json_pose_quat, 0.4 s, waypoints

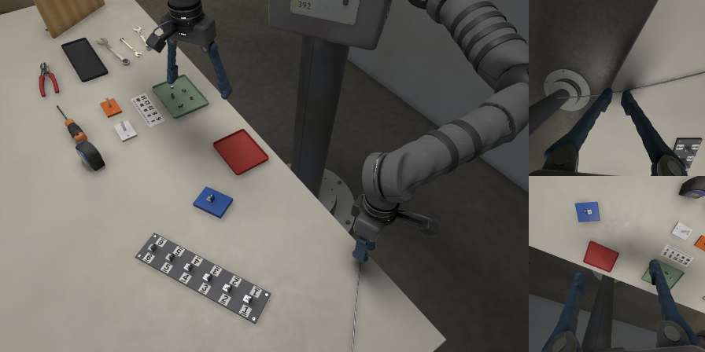R 456 -184 236, 0 0 -100, 0 -100 0, 124. L 609 273 37, 2 5 -100, 97 -26 1, 18. Camera 1027 207 777, -56 -23 -79, -37 93 0
{"right": {"position": [0.456, -0.184, 0.236], "rotation": [0.001, -1.000, 0.002, 0.000], "gripper": 0.124}, "left": {"position": [0.609, 0.273, 0.037], "rotation": [0.013, -0.792, -0.610, -0.022], "gripper": 0.018}}

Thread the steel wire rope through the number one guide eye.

{"left": {"position": [0.559, 0.264, 0.038], "rotation": [0.019, -0.959, -0.276, -0.069]}}
